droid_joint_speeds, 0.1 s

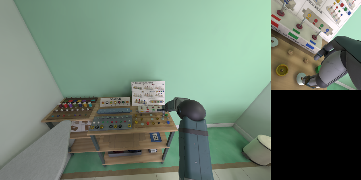R joints 5 43 91 8 0, 714 -48 65, 1 0 -100, 100 -10 1, 31, tips 15 15 124, 15 79 126, 6 43 74. Torso joints 610. Camera 29 180 764, 85 7 -52, 8 -100 0

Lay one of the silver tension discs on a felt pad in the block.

[0.04, -0.10, 0.29, -0.19, -0.03, 0.68, 0.000, 0.000, 0.000, 0.000, 0.000, 0.000, 0.000, 0.000, 0.000, 0.000]
